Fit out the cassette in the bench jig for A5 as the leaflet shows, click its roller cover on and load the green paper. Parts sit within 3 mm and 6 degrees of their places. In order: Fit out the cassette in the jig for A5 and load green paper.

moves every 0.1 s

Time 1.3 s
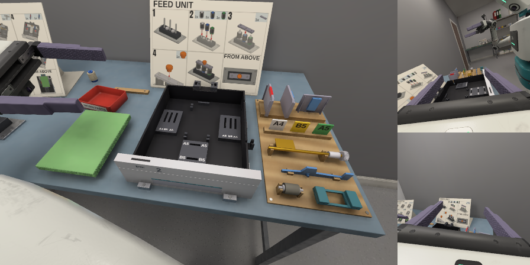C548 R569499308477507597595523521128e624554222 L451541323600507504503516401128e385586264 E525547

hold
R500497500 L500497500
R500491500e500491500 L500490500e500491500
R500483500e500482500 L500482500e500482500
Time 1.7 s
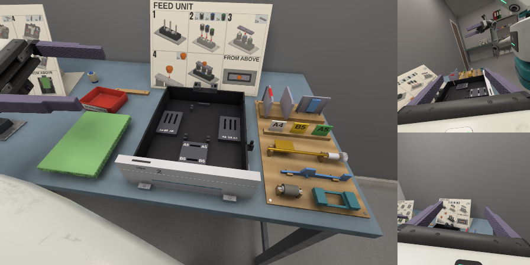C548 R569498308477507597595523520128e624555222 L451540323600507504503515401128e385587265 E525547

R500476499e500477501 L500477500e500478501
R500475500e500475503 L500476500e499477502
R499477501e500477502 L500477500e499478501
R500482500e500482499 L500482500e501481499
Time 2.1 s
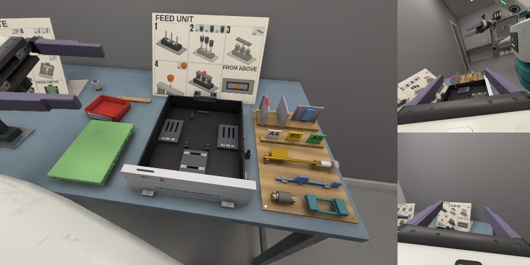C548 R569497308477507597595523521128e625554223 L451539323600507504503515401128e384586265 E525547

R500489500e500488495 L500489500e502485496
Re500495496
R500500500
hold
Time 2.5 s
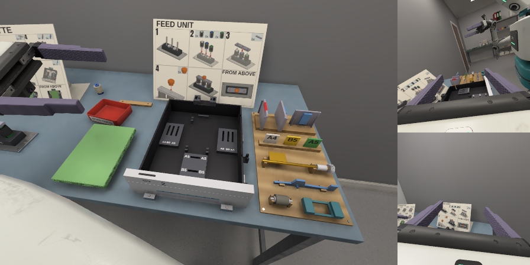C548 R569499308477507597595523521128e624554221 L451541323600507504503515401128e385586264 E525547

hold
hold
B499500502
B498500508
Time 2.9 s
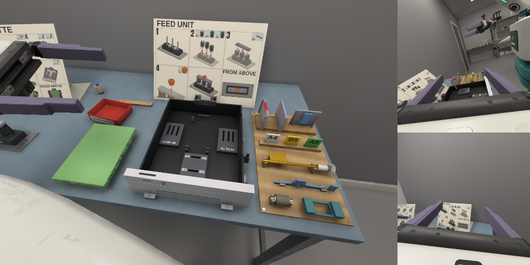C548 R569499308477507597595523521128e624554221 L451541323600507504503515401128e385586265 E525547

B495500517
B492500528
L499500499 B489500538
R499499500 B486499546
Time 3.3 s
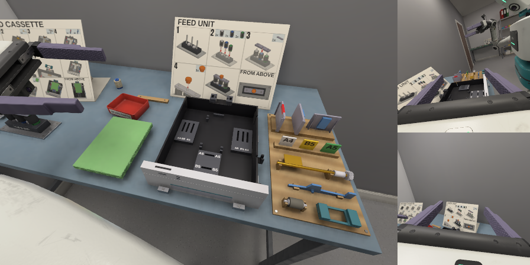C548 R569499308477507597595523521128e625554220 L451541323600507504503516401128e386586267 E525547

R499500500 B484499553
L499499499 B482499560
R499500500 B481499567
B479499572
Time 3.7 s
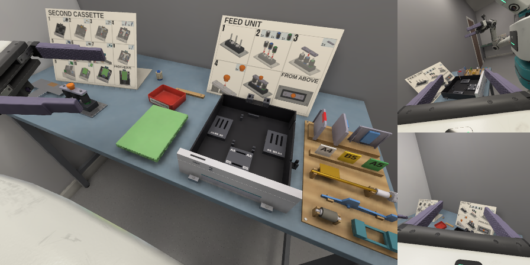C548 R569499308477507597595523521128e625554219 L450541323600507504503516401128e387586268 E525547

L500500500 B478498575
B477498577
B477498579
R500500500 B477498580
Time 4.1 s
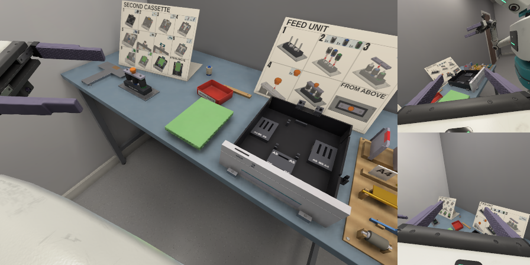C548 R569499308477507597595523521128e625554219 L450541323600507504503515401128e387586269 E525547

B478498578
B478499575
B479499572
B481499567
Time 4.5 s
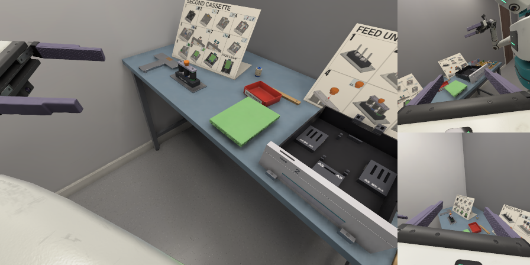C548 R569499308477507597595523521128e625554219 L450541323600507504503516401128e387586268 E525547

B482499561
B484499554
B487499546
R501500500 L501500500 B489500537
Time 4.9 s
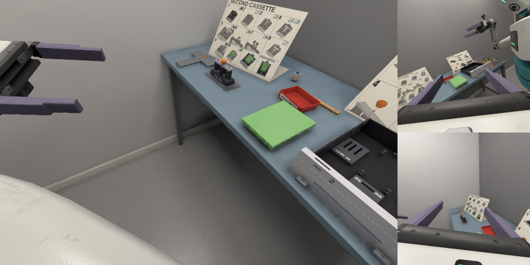C548 R569499308477507597595523520128e625554221 L450541323600507504503516401128e386586266 E525547

B492500528
B495500519
R501500499 L501500501 B498500509
L502500501 B503500506
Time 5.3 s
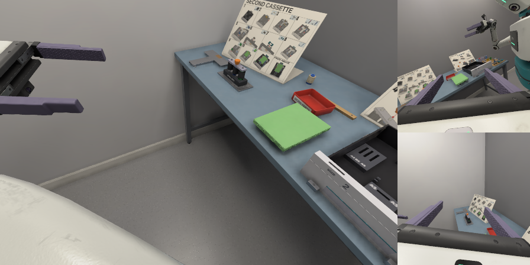C548 R569499308477507597595523520128e624554222 L451541323600507504503516401128e385586264 E525547

B514500513
B527501525
B538501536
L499501502 B548502545
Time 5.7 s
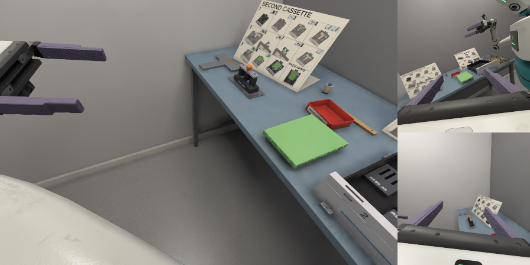C548 R569499308477507597595523520128e623554217 L451541323600507504503516401128e385586264 E525547

R500500501 B555502552
B560503557
R499501502 B563504560
R499500501 B563504560
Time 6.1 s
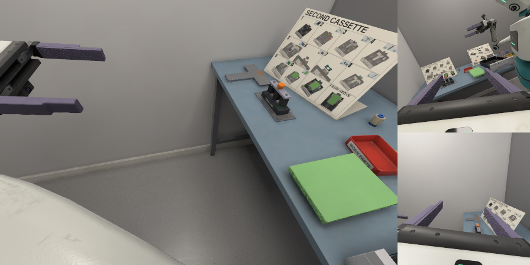C548 R569499308477507597595523521128e623554215 L450541323600507504503516401128e384586264 E525547

B559503557
B554502551
B546502543
B536502534
